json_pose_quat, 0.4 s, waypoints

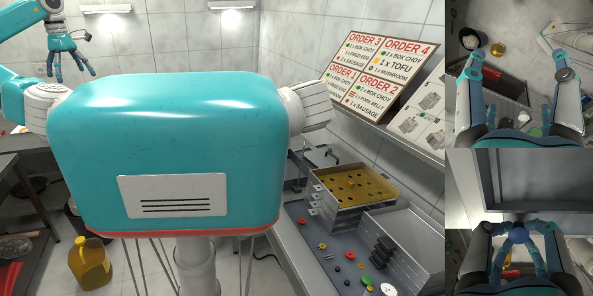R 547 -237 55, 1 -1 -100, -85 52 -1, 30, tips 0 -22 123, 21 0 123, 0 21 123, -22 0 123. L 397 417 536, 0 0 -100, 0 -100 0, 126, tips 0 73 123, 73 0 123, 0 -73 123, -73 0 123. Base. Camera -473 -88 746, 86 0 -52, -2 -100 -2
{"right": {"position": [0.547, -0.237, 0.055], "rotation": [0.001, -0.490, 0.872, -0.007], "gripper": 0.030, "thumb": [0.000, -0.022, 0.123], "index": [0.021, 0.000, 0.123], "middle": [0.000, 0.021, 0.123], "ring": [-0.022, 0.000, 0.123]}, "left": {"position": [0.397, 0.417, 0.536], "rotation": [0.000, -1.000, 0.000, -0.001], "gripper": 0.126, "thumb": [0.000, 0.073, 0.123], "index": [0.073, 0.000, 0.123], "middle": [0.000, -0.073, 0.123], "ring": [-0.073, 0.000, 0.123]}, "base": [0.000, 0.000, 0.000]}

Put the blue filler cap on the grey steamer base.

{"right": {"position": [0.547, -0.238, 0.069], "gripper": 0.036, "thumb": [0.000, -0.025, 0.122], "index": [0.025, 0.000, 0.123], "middle": [0.000, 0.025, 0.123], "ring": [-0.025, 0.000, 0.123]}, "base": [0.000, 0.000, 0.001]}
